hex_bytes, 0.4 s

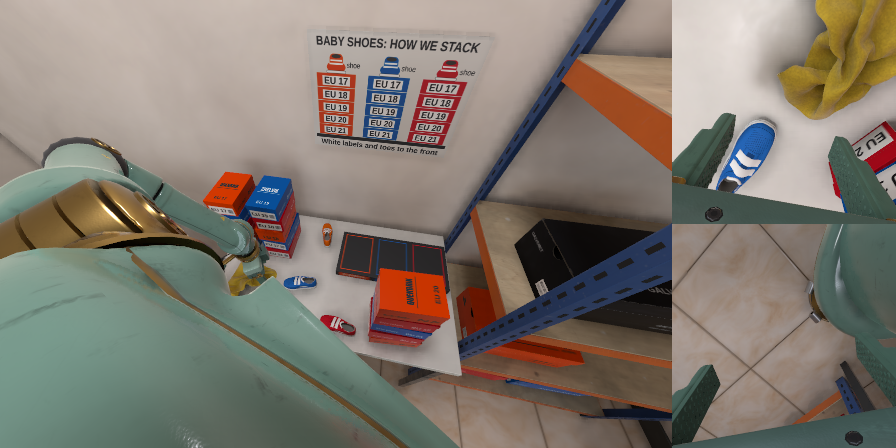R 233 944 -282, 0 100 0, -75 0 66, 110. L -241 678 354, 10 99 3, -33 1 94, 76. Base. Head 41 50. Camera 1505, 0 77 64, 100 0 0

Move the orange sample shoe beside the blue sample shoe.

8008008008008008000004FB6E68346EF6612054EA800800800800800
